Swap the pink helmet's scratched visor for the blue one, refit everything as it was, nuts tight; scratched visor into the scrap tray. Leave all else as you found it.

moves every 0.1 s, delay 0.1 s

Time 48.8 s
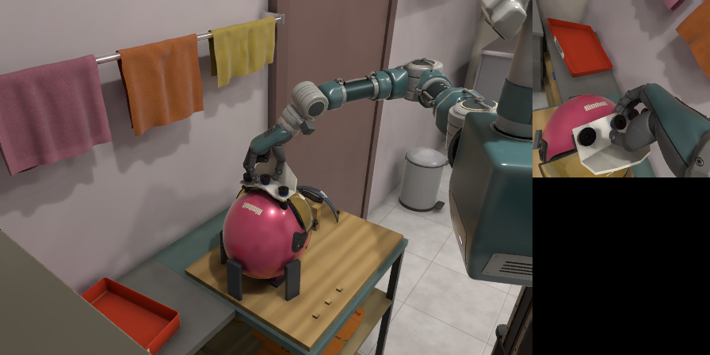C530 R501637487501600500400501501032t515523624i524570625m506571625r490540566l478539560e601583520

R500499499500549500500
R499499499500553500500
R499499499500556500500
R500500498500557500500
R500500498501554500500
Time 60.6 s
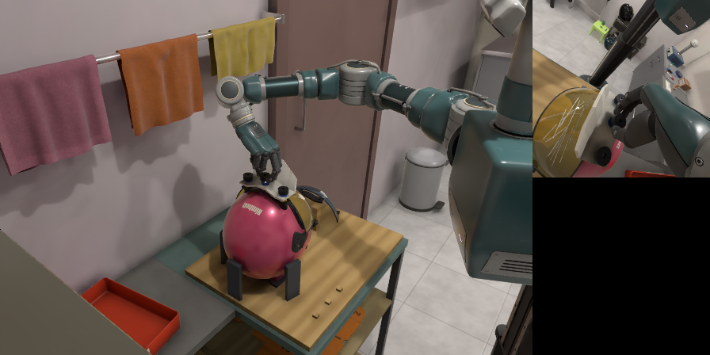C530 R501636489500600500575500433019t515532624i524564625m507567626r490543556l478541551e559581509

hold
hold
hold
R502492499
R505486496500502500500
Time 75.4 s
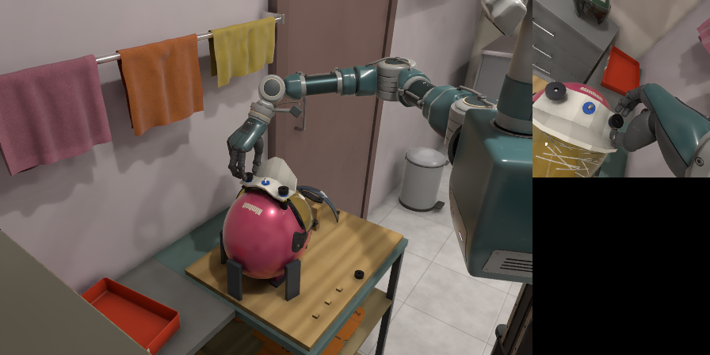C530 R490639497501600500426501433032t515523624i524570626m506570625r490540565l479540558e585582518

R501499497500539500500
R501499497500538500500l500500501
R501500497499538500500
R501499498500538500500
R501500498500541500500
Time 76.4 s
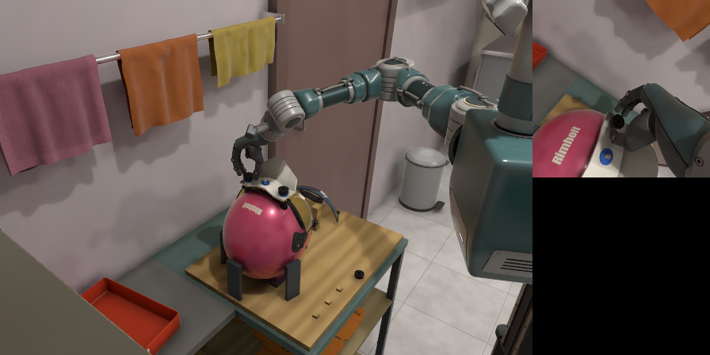C530 R490639497500600500430500571032t515523624i524570626m507570625r490540566l478539560e583582518

R500499499500547500500
R501500499500526499500
R502500499500509499500
hold
hold
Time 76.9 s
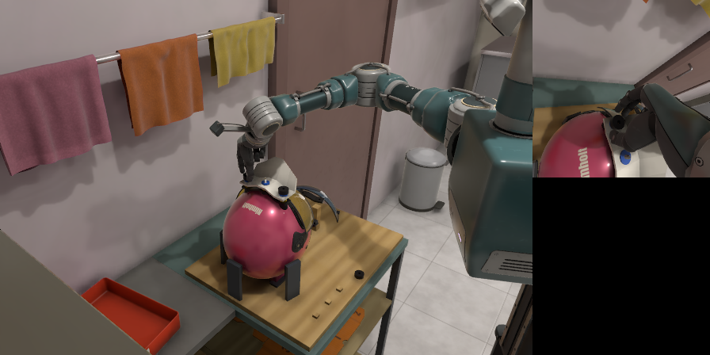C530 R489639497500600500476500597032t515523624i524570626m507570625r490540566l478539560e568584513

R501502498t500504500i500494500m500495500
R500503498500499500500
R501503498500498500500t500504500m500495500
R501501499500498500500t500499500m500499500
R501500499500498500500t501506499i499496499m499497499r500500499l501500499
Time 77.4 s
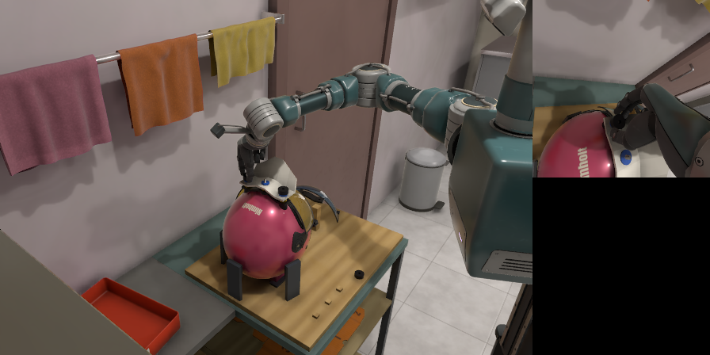C530 R489640497500600500474500597024t515527624i524565626m507566625r490540566l478539560e568584513

R501500498500495500500t501514496i499492497m499493497r500500497l501500497
R502500498500477500500t502521493i499489496m499490495
R502499498500457500500t501516495i499491497m500492497r500500497l501500497
R503499499501445501500t501517495i498490497m500491497r500500497
R503499499501443501500t501518495i498490497m500490497r500500497l500500498
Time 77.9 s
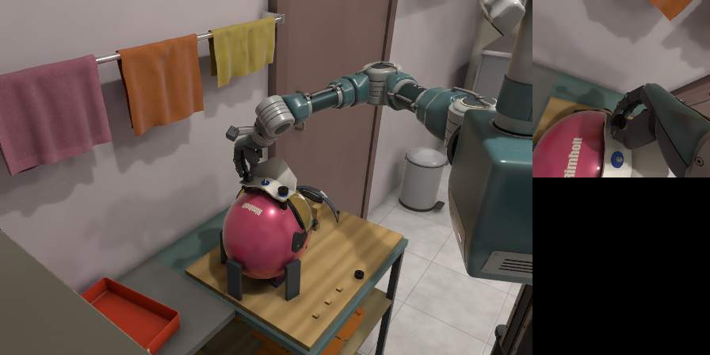C530 R489640497501600500438501578019t516530623i524562625m506565625r490540562l479539556e576584516

R503499499500447501500t501517495r500500497l500500498
R502499499500452500500t500514496i499491497m500491497r500500497l500500498e528494505
R502499499500455500500t500511497i499493498m500493498l500501498
R501499500500458501500t500508498i499494499m500494498r500501498l500501498
R501499500500460501500t500507498i499495499m500495498
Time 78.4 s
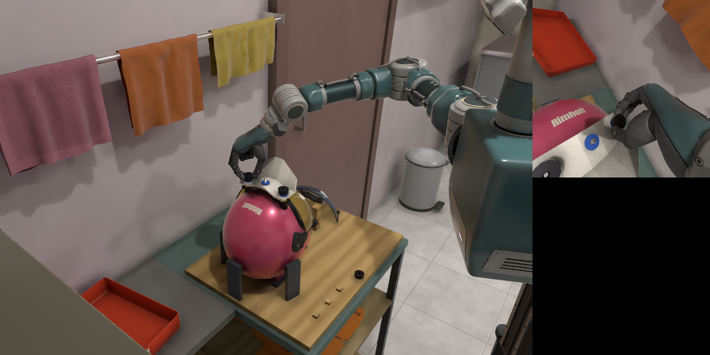C530 R490640497501600500400501502019t515530624i524563625m506565625r491540558l479540553e592582519

R501499500500461501500t499506499r499501498l500501499
R501500500500460501500t499504499i499496499m500496499r499501499
R501500500500459500500t499503499i500497499m500497499r499502499
R501500500500454500500t499502499m500498499r500501501l500500501
R500500500500448500500e460505492
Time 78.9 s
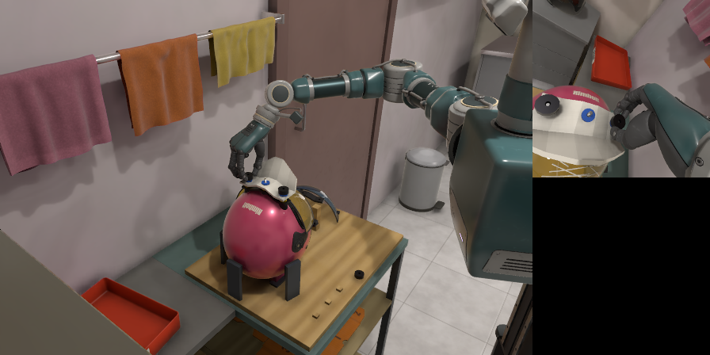C530 R490640497500600501423501437021t516529624i524563625m506565625r490542557l478541551e589584519

R500500500500444500500t499505499i499496499m500496499
R500499500500442500500t499509498i499494499m500494499
R500499500500442500500t499514496i498492497m500492497r500501499
R499500500501443499500t499512497i498492498l500500499e443500473
R499500500501443499500t499509498i499494498m499494498
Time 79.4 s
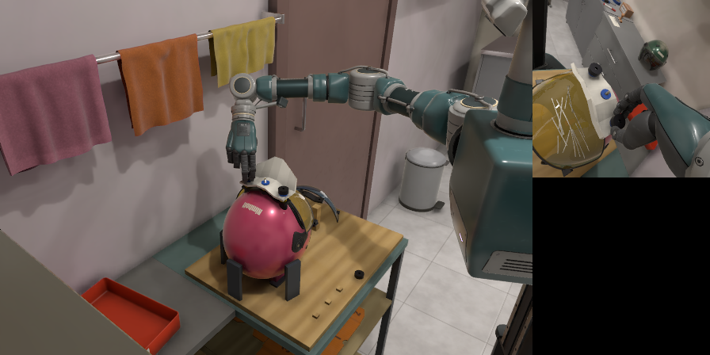C530 R490640497499600500510500400019t516530624i524563625m507565625r490543557l478541552e566587512

R499499499501443499500t499508498r500500499
R500499499501445500500t499507498i499495499m500496499e463492474
R500499499501447500500t499506499l501501499e470479478
R500499500501460499500t499505499
R500499499501479499500t499504499i499496499m500496499
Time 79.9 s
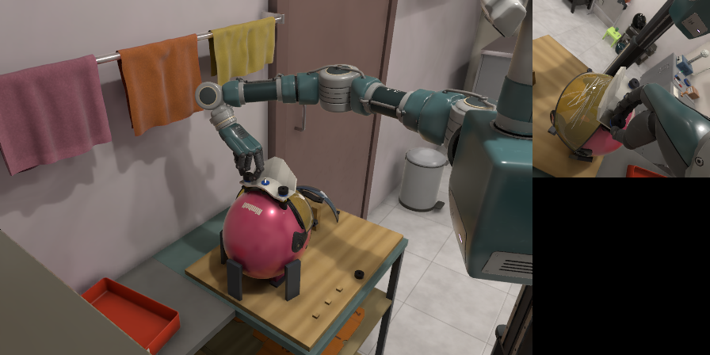C530 R490640498500600499587500450020t515530624i524563626m506566625r490543556l478542551e546582500

Rt499502499m500497499l500500501
Rt499501499i500497499r500500501l500499502
Rt499501500i500498499m500498499r500499502
Rt500504500i500496499m500496499r500499502l501499502
Rt500508498i499494498m500494498l501500500
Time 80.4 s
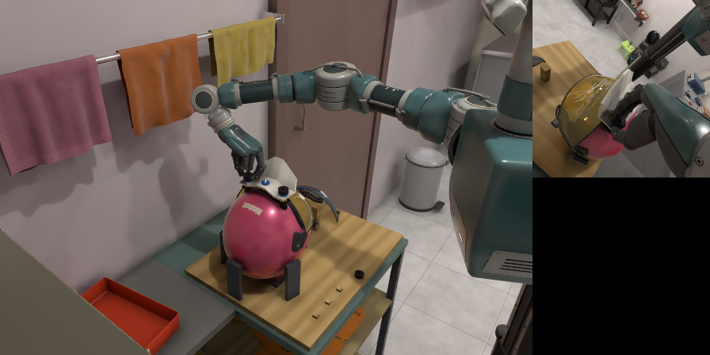C530 R490640498501600500591499460021t515529624i524564625m507566625r490542558l478541552e543580498

R500498499t500504499i499497499m500497499r500500499
R500496499500501500500t500499500i500501500m500501500l499500499
R500495499500502500500t500498500
R501496499501503501500t500497500i500501500m500501500e498493499
R502497498501515501500t500497500i500501500m500501500
R502498498500535500500t500496500i500502500m500502500
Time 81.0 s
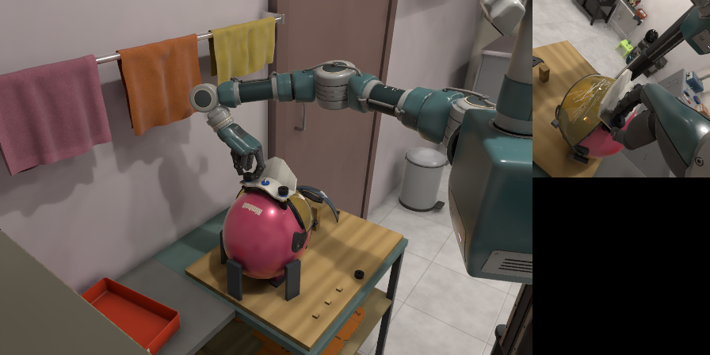C530 R489640498500600500591499458025t515528624i524566626m507569626r490542557l477541552e544579498

R502499499499550500500t500498500i500503500m500502499
R502500499499556500500e532504524
R502499498500557500500
R503499497500557500500i500502500r500500502l501500501
R502499497499557501500t500499500r500499504l501499504
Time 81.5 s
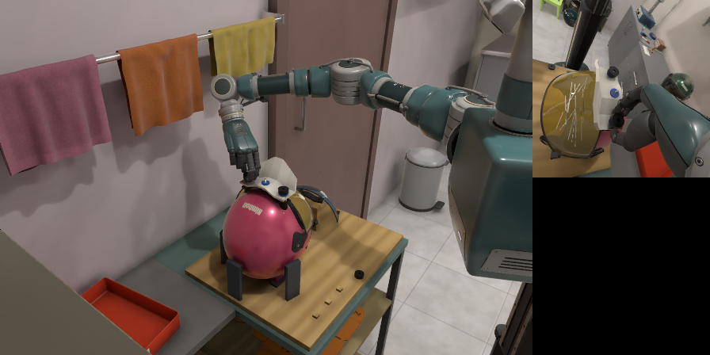C530 R489639498501600501532500405030t515525624i524569626m507571625r490542557l477541552e556580508

R502499498499557501500m500499500l501499503
R502499498499556501500
R502499497500554501500t501499500r500500502l500500502
R501499497500550501500
R501499497500545501500r500500502
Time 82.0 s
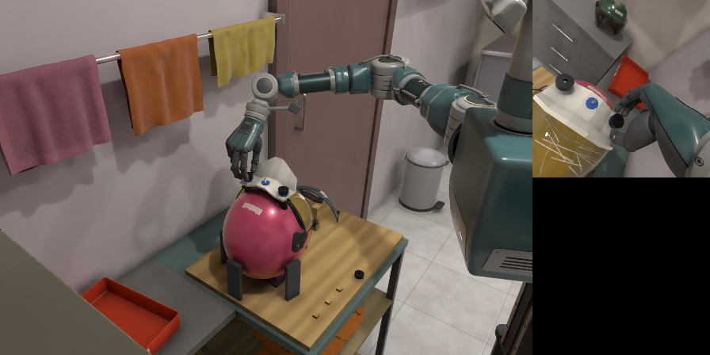C530 R490639498501600500438501422032t515524624i524571626m507570625r490541562l478540556e583580518

R501499497500541501500r500500502l500500502
R501499497500539500500r500500502
R501499497499538500500r500500502
R501499498499538500500l501500501
R501500498500540500500r500499501
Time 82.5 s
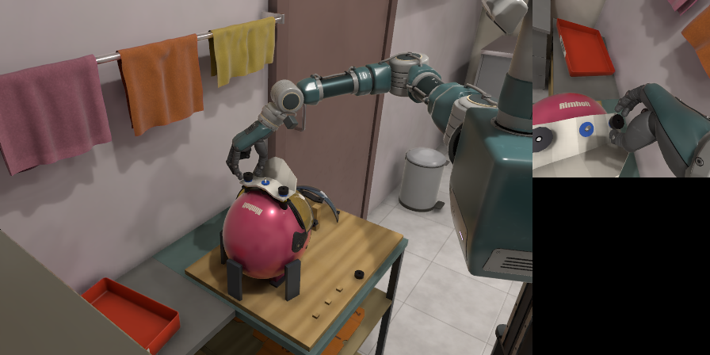C530 R490639497501600500401501483032t515524624i524571626m507570625r490541565l478540558e593579519

R500500498500543500500
R499499498500547501500l500499501
R499499498500551500500e468498494
R499499498500555500500
R499499499500557500500e451496486
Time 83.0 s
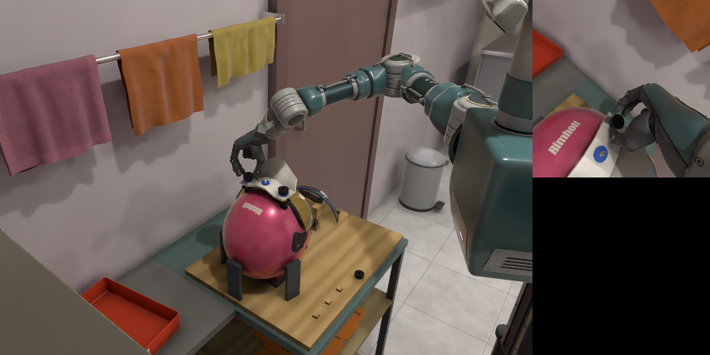C530 R490639497500600499418501558032t515524624i524571626m507570625r490540566l479539560e585579518

R500499499500554499500
R501499499501535499500e468495488
hold
R503499499500503499500
hold
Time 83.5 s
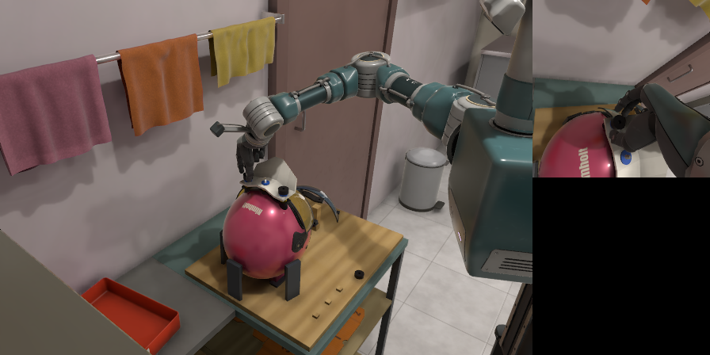C530 R489639497500600500475500597032t515524624i524571626m507570625r490540566l478539560e567577513

hold
hold
hold
R500502499t500503500i499494499m500495500
R501504499500499500500
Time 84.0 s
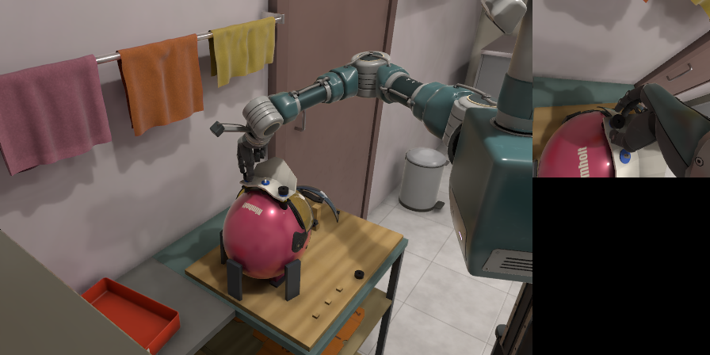C530 R489639497500600500476500597032t515524624i524571626m507570625r490540566l478539560e567577513

R501503499500498500500t500503500i500495500m500495500
Rt500503500m500501500
R501500498500498500500
R501500498500495500500i499499499m499497499l500500499
R501499498500477500500t501512497i499493498m499491498r500501498l501501498
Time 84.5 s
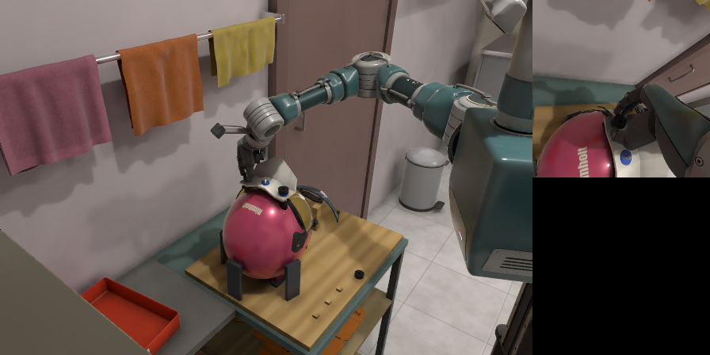C530 R489640497501600500473500596024t516528624i524565626m507568625r490540566l478539560e567578513

R502499499500457501500t501514496i499492498m499490497r500500497l501500497
R503499500501445501500t500511497i499494499m500493498r500500497l501500497
R503499499501444501500t500512496i499495498r500500497
R502499499500448501500t500515496i499492498m500491497r500500497l501500497
R502499499500453501500t499514496r500500497
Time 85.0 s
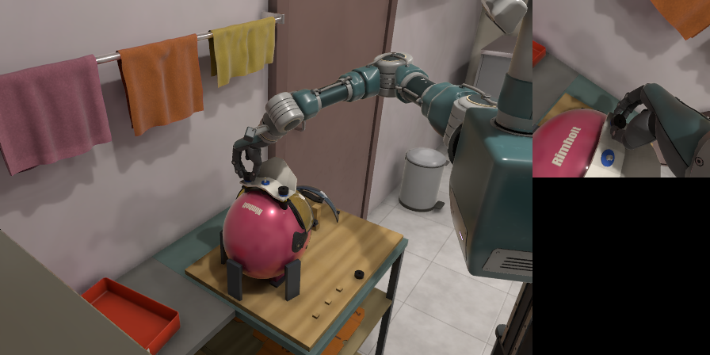C530 R490641497501600500418501557019t517530623i523563625m506565625r490540562l479539556e584579518

R502499500500456500500t499515496m500490497r500500497l500500498
R502499500500458500500t499513496m500491497r500500497l500500498
R501499500500460501500t499510497i499494498m500492497r499501498l500501498
R501499500500461501500t499507498i499496499m500494498r499501498
R501499501500460501500t498504499i499498499m500496498l500501499
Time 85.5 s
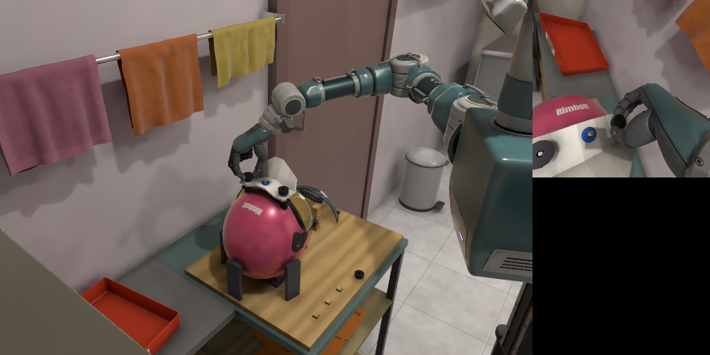C530 R490641497501600500402501483019t516530624i524562625m506565625r490540558l479539553e593580519

R501499500500459500500t498503500i499499500m500497499r500502499l500501500
R500499500500456500500t498503499r500502500
R500500501500450500500t498504499m500496499r500501501
R500500501500446500500t498503499l500500501e454503489
R499500500500444500500r500500502
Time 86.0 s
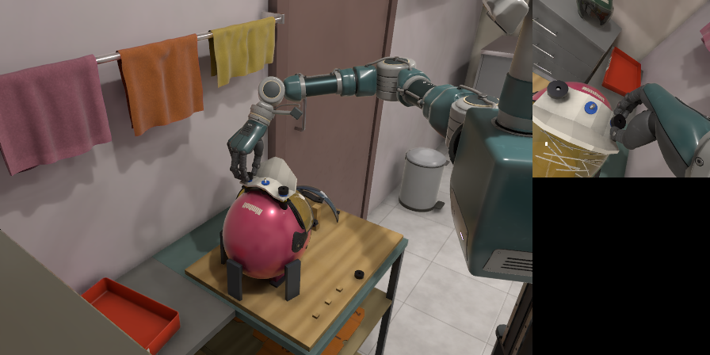C530 R490640497501600501441501420020t516529624i523563626m506565625r490542557l479541552e582582518

R499499500500443500500i500497499l500500501
R499500500500442500500e444499474
R499499499501442500500t498504499
R499499499501443500500t498505499r500500499
R500499499501443499500t498506499i499496499m500495499l501500499e459495471
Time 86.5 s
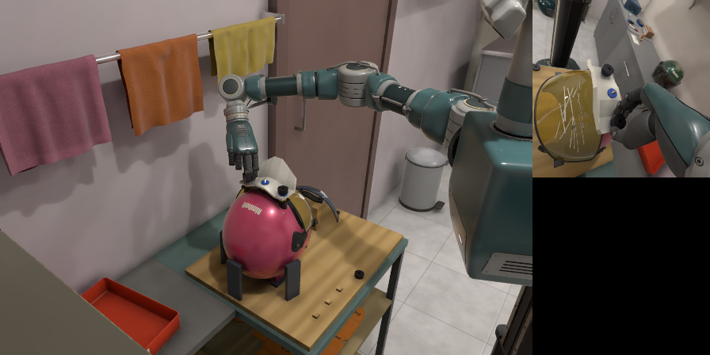C530 R490640498499600500535500406020t516529624i524563625m507565625r490542559l478541553e556582507

R500499499501443499500r500500498
R500499499501456499500r500501498l500501498
R500499499501478499500t499503499i500497499l500500499
Rt499501499i500498499m500496498r500500501l500500501e496493496
Rt499500500r500499502
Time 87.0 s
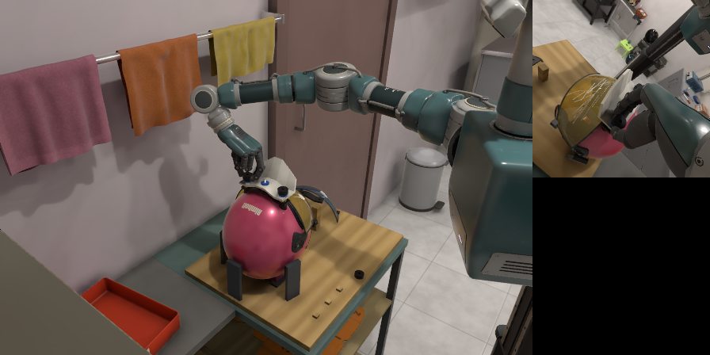C530 R489640497500600499591499459020t515530624i524563625m507566626r490543557l478541552e543580498

Rr500499503l501499503
Rt500505499i499497499m499495498l500500501
R500498498t500502500i500499500m500498500r499500500
R500496499500501501500t500499500i500501500m501500500r500500498l500500499
R500495499500502501500t500498500m500501500l500500499e499495499
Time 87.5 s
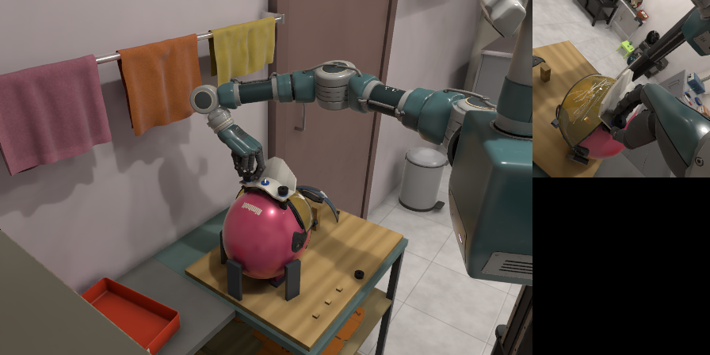C530 R489640498501600500591499460021t515529624i524564625m506566626r490542560l478541554e543580498

R501496499501503500500t500497500i500501500m500501500
R501497498501517500500t500497500i500501500m500501499
R502498498500537500500t500496500i500503500m500502499
R502499499499552500500t500498500e524506519
R503499499499556500500
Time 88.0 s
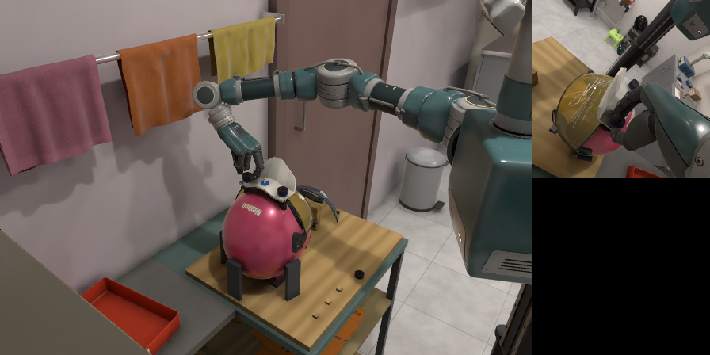C530 R489639497500600501578500438028t515525624i524567625m507570626r490542558l478541553e546579500

R502499498499557500500
R502499497500557500500t500499500i500501500r500500502l501499502e548501528
R502499497500557501500r500498503l501499504
R502499497499557501500r500498503
R502499497499555501500r500498503l500499503
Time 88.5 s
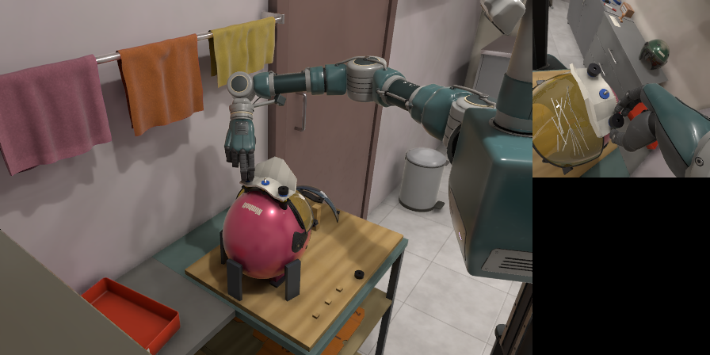C530 R490640498501600501490501400031t515524624i524570625m507571625r490541560l479540555e567580513

R502499498500553501500i499501500r500500502l500499502
R501499497500550501500r500500502l500500502
R501499497499545501500r500500502
R501499497499541500500l500500501
R501499498500539500500r500500502
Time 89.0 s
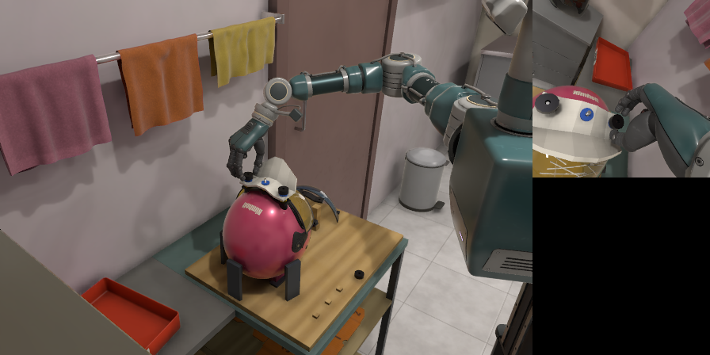C530 R490639497501600500415501447032t515524624i523571625m507571625r491539564l478539559e589579519

R501500497500538500500
R501499497500538500500r500501501
R501499498500540500500
R500499498500544501500
R499500498500547501500
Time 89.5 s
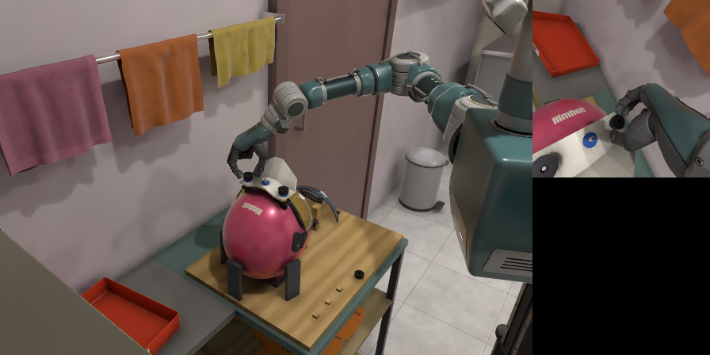C530 R490639497501600500401501512032t515524624i523571625m507571625r491540566l478539559e592579519

R499499498500552500500
R499499499500555500500
R499499499500557500500e452497486
R500499499500552499500e453493484
R501498499500533499500
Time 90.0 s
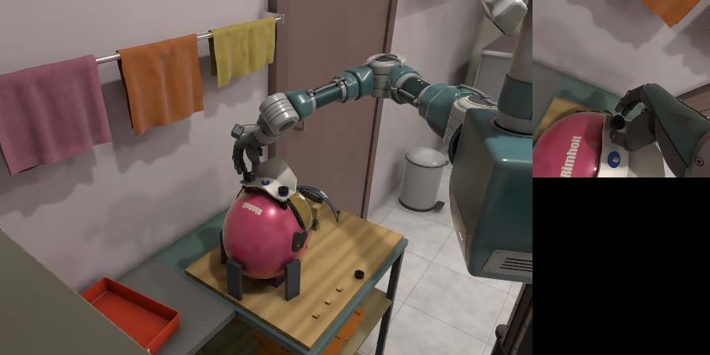C530 R489639497499600499448500586032t515524624i523571625m507571625r491540566l478539559e575579516

R502499499501513499500
R503500499
hold
R500500498t500503500i500496500m500496500
R500502498t500504500i500495500m500495500
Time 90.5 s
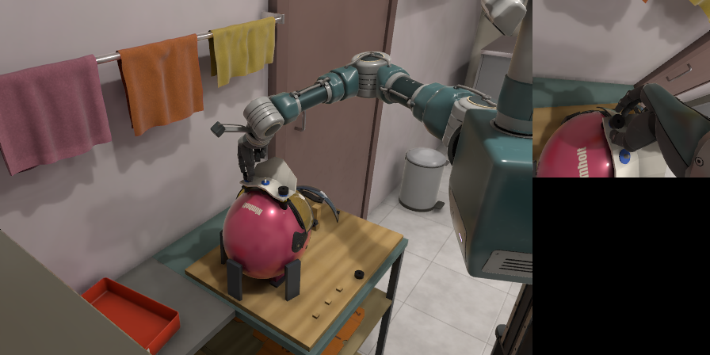C530 R490639497500600500475500597032t515524624i523571625m507571625r491540566l478539559e567578513

R500503499499499500500t500504500i500495500m500495500
R501502499t501500500i500499500m500499500
R502501499500499500500t501509498i500496499m499495498r499500499l501500499
R502500498501498500500t502519494i499491497m499491496r500500497l501500497
R501500498500493500500t503526491i498488496m499487495r500500497
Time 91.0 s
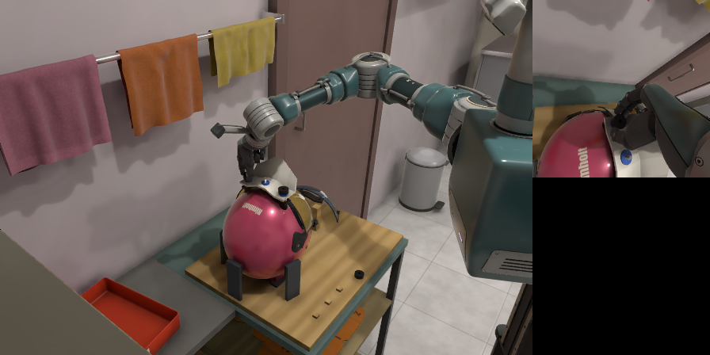C530 R489640497500600500474500597023t515528624i523565625m507567625r490540566l479539559e567578513

R501499499500474500500t502523491r500500497l501500497
R502499499500455500500t502523491i499488496m500486495r500500497e541499514
R503499500500445501500t501522492m500487495r500500497l500501498
R502499499500445501500t500520493i499489497m500488496r500500497l500500498
R502499499501449501500t499517495i498491498m499490497r500500497l500500498
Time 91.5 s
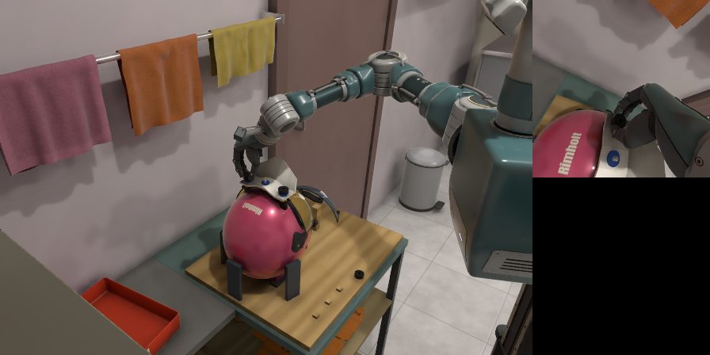C530 R490640497501600500429501570018t517531623i524563625m506565625r490540561l479539555e580578517

R502499499500453501500t498514496i499493498m500492497r500501497l500501498
R502500499500456500500t498509498i499495499m500494498
R501500500500459500500t498507498i500497499m500495498l500501499
R501500500500461500500t499505498m500496498r499501499l500501499
R501500500500461500500t499504499i500498500m500497499
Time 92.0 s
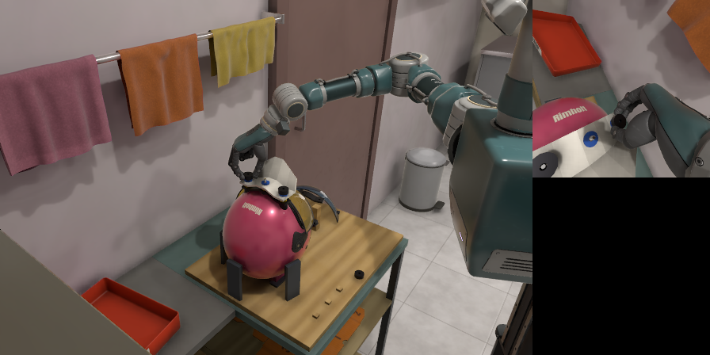C530 R490640497501600501400501495020t516530624i524564625m506566625r491541557l479541552e592579519

R501499500500460501500m500496499r499502500
R501499500499459501500t499509498i499496499m500494498
R500500500500455500500t499511497i499495498m500493498r500501500
R500500500500450500500t499509498
R499499500500445500500
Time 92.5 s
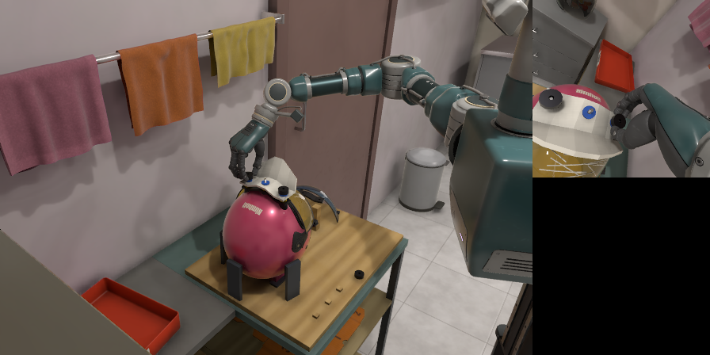C530 R490640497500600501428501430020t516530624i524564625m507566625r490543557l478542551e586581519

R499499500500443500500t498508498i499495499r500501499e446504483
R499500499500443499500
R500499499501443499500t498507498e443497474
R500500498501443499500t498506498i499496499m499495498
R499499499501443500500t498505499e452495470
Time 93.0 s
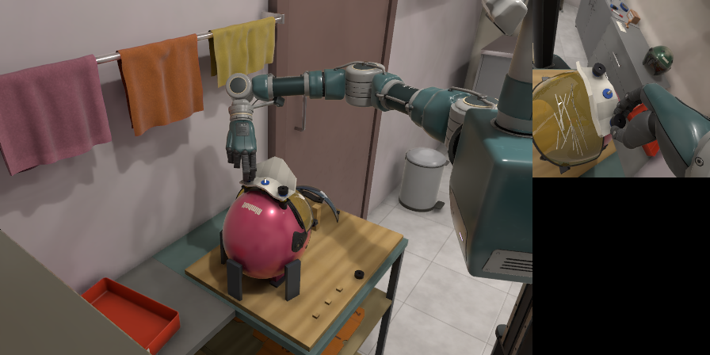C530 R490640498500600500518500402020t516530624i524564625m507566625r490543556l478542551e561583510

R499499499501443499500m500495499r500499500
R500499499501443499500t498506499m500494499e468493474
R500499498501458499500t498507498
R501499499501480499500t498505498m500495498e489494490
R501500500t498503499i500497499m500495498l500500501
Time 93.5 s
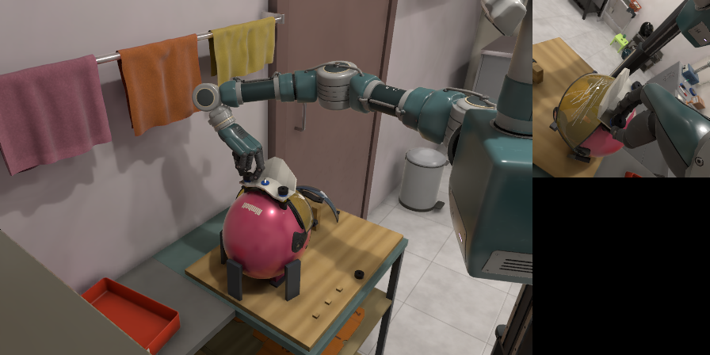C530 R489640497500600499590500456020t515530624i523564625m506566626r490542556l478542551e544580499

Rt499503499r500500501
Rt500505499m500494498r500500502l501499502
Rt500507498i499496499m500493498r500500501l501500501
Rr500500499l500500499
R500498499t500503499i500498499m500497499r500500499l500500499
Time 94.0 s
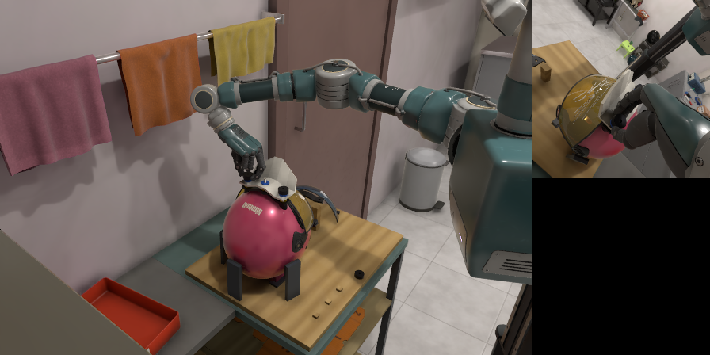C530 R489640498500600500591500460020t514530624i524564625m507567626r490542558l479541553e543579498

R500496499500502500500t500499500i501500500m500501500
Rt500498500i500501500m500501500
R501496498500504500500t500497500i500502500m500501500
R502497498500520500500t500497500m500501499
R502498498500541500500t500496500i500503500m500502499e515504513
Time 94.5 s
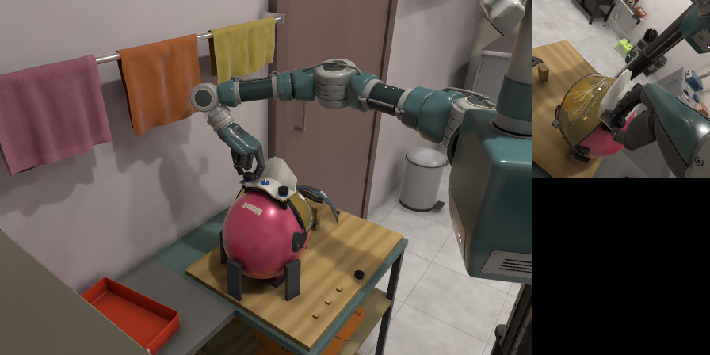C530 R489639498500600500589499455025t514528624i524567625m507570626r490542557l478541552e543579498

R503500499500554500500m500502499
R503499498500557500500
R502499497499557500500i500501500r500500502l500500501
R502499497499557500500m500499501r500500503e548498527
R502499497500557501500t501499501r500499504l501499505
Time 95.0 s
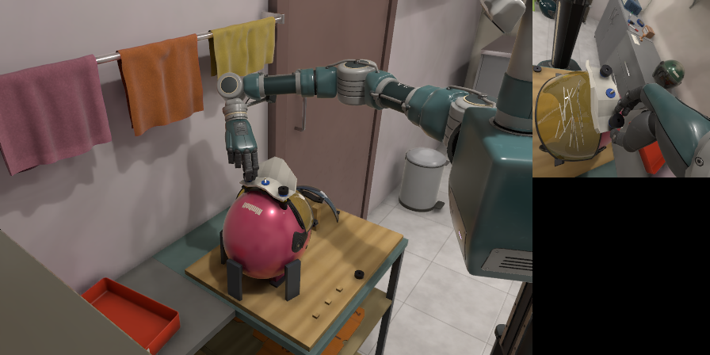C530 R489639498501600500516500401031t514525624i524569625m507572625r490542558l478541552e558581509

R502499497500556501500i499501500m500499500l500499504
R502499497499555501500l500499502
R501499498499553501500r500500502l500500502
R501499497500549501500
R501499497500544501500t500499500r500500502
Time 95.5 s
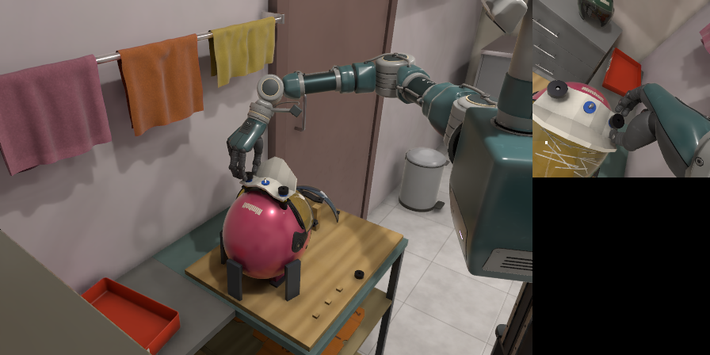C530 R490639497501600500428501431032t515524625i523570625m507571625r490541562l478540557e583579518

R501500497500540500500r500500502l500500502
R501500498499539500500
R501499497499538500500
R501499498500538500500r500499501l501499501e501494499
R501499498500541500500
